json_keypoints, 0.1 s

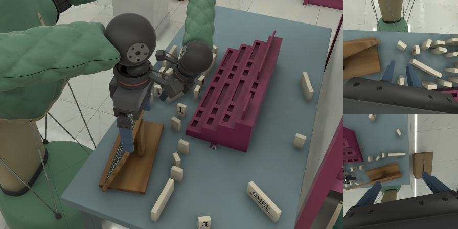R 618 -407 307, 0 0 -100, 0 -100 0, 110. L 591 -54 83, -45 17 -88, 36 93 0, 31. Base. Camera 814 -919 877, -17 69 -70, 97 24 0
{"right": {"points": [618.3, -406.9, 427.0, 618.1, -341.9, 307.0, 618.1, -471.9, 307.0]}, "left": {"points": [644.2, -74.3, 188.1, 599.7, -30.0, 82.7, 581.5, -77.1, 82.7]}, "base": [0.0, 0.0, 0.000]}

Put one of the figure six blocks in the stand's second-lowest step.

{"right": {"points": [618.9, -408.0, 426.4, 618.5, -342.8, 306.5, 618.5, -472.8, 306.2]}, "left": {"points": [670.3, -115.9, 197.4, 628.1, -69.2, 92.2, 607.5, -115.3, 92.2]}, "base": [-0.2, -0.1, 0.000]}
